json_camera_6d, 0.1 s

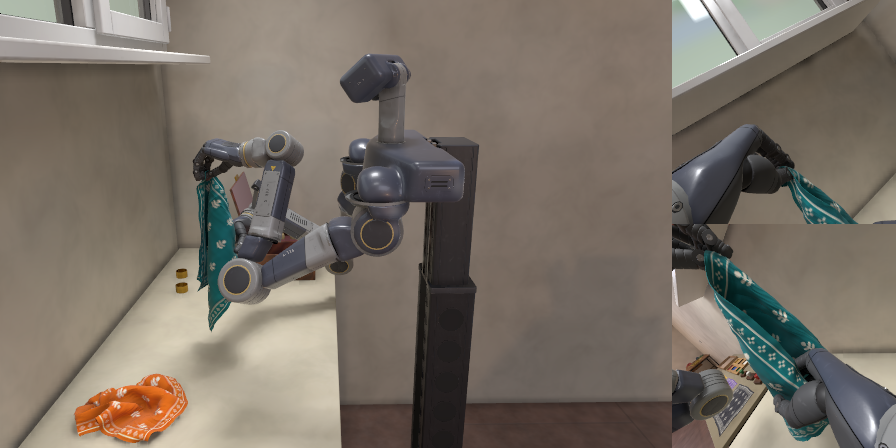R -262 67 1305, 28 59 -76, -95 6 -30, 10, tips 16 38 122, 21 61 124, 4 64 124, -12 62 122, -28 63 109. L -315 -120 1244, -61 63 48, 71 70 -1, 0, tips 15 -42 125, 22 -52 126, 6 -47 124, -12 -47 122, -28 -49 109. Base. Camera 1542, 0 -96 -29
{"right": {"position": [-0.262, 0.067, 1.305], "rotation": [0.138, -0.804, -0.578, -0.951, 0.056, -0.304], "gripper": 0.010, "thumb": [0.016, 0.038, 0.122], "index": [0.021, 0.061, 0.124], "middle": [0.004, 0.064, 0.124], "ring": [-0.012, 0.062, 0.122], "little": [-0.028, 0.063, 0.109]}, "left": {"position": [-0.315, -0.120, 1.244], "rotation": [0.345, -0.335, 0.877, 0.710, 0.704, -0.011], "gripper": 0.000, "thumb": [0.015, -0.042, 0.125], "index": [0.022, -0.052, 0.126], "middle": [0.006, -0.047, 0.124], "ring": [-0.012, -0.047, 0.122], "little": [-0.028, -0.049, 0.109]}, "base": [0.000, 0.000, 0.000]}

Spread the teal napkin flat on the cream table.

{"right": {"position": [-0.261, 0.074, 1.312], "rotation": [0.151, -0.807, -0.572, -0.937, 0.068, -0.343], "gripper": 0.015, "thumb": [0.015, 0.033, 0.123], "index": [0.021, 0.063, 0.125], "middle": [0.004, 0.064, 0.125], "ring": [-0.012, 0.060, 0.122], "little": [-0.028, 0.061, 0.109]}, "left": {"position": [-0.314, -0.120, 1.244], "rotation": [0.345, -0.334, 0.877, 0.710, 0.704, -0.011], "gripper": 0.000, "thumb": [0.021, -0.083, 0.101], "index": [0.019, -0.027, 0.113], "middle": [0.005, -0.037, 0.118], "ring": [-0.012, -0.047, 0.122], "little": [-0.028, -0.049, 0.109]}, "base": [0.000, 0.000, 0.000]}
